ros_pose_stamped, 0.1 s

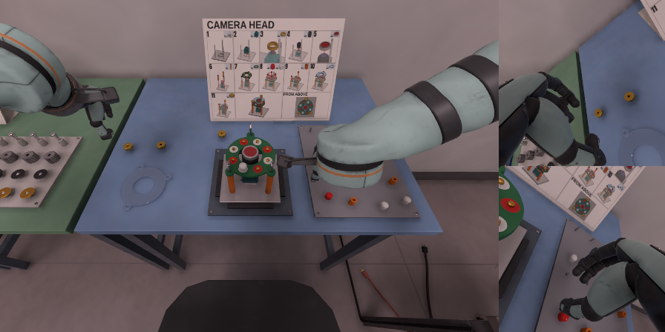R 389 -146 126, 0 0 -100, 94 -35 0, 30, tips 12 18 105, 20 61 105, 6 61 105. L 447 285 203, 0 -1 -100, -94 -34 0, 25, tips 13 -13 91, 13 -66 91, 5 -36 63. Base. Head 0 48. Camera 131 1 508, 58 0 -82, 0 -100 0
right_pose: {position: {x: 0.3895, y: -0.1464, z: 0.1259}, orientation: {x: -0.820, y: -0.572, z: 0.001, w: 0.002}}
right_gripper: {position: 0.0302}
right_thumb: {thumb_x: 0.0122, thumb_y: 0.0180, thumb_z: 0.1045}
right_index: {index_x: 0.0198, index_y: 0.0609, index_z: 0.1050}
right_middle: {middle_x: 0.0057, middle_y: 0.0608, middle_z: 0.1048}
left_pose: {position: {x: 0.4468, y: 0.2847, z: 0.2029}, orientation: {x: 0.820, y: -0.572, z: 0.002, w: 0.002}}
left_gripper: {position: 0.0251}
left_thumb: {thumb_x: 0.0129, thumb_y: -0.0133, thumb_z: 0.0910}
left_index: {index_x: 0.0132, index_y: -0.0656, index_z: 0.0912}
left_middle: {middle_x: 0.0053, middle_y: -0.0363, middle_z: 0.0626}
base: {forward: 0.0000, left: 0.0000, turn_left: 0.000}
head: {pan: -0.001, tilt: 0.839}

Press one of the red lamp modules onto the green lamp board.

right_pose: {position: {x: 0.3883, y: -0.1634, z: 0.1053}, orientation: {x: -0.863, y: -0.506, z: -0.001, w: -0.002}}
right_gripper: {position: 0.0300}
right_thumb: {thumb_x: 0.0123, thumb_y: 0.0179, thumb_z: 0.1045}
right_index: {index_x: 0.0197, index_y: 0.0609, index_z: 0.1050}
right_middle: {middle_x: 0.0057, middle_y: 0.0608, middle_z: 0.1047}
left_pose: {position: {x: 0.4470, y: 0.2847, z: 0.2028}, orientation: {x: 0.820, y: -0.573, z: 0.002, w: 0.002}}
left_gripper: {position: 0.0253}
left_thumb: {thumb_x: 0.0129, thumb_y: -0.0128, thumb_z: 0.0909}
left_index: {index_x: 0.0130, index_y: -0.0658, index_z: 0.0911}
left_middle: {middle_x: 0.0053, middle_y: -0.0363, middle_z: 0.0627}
head: {pan: -0.002, tilt: 0.837}
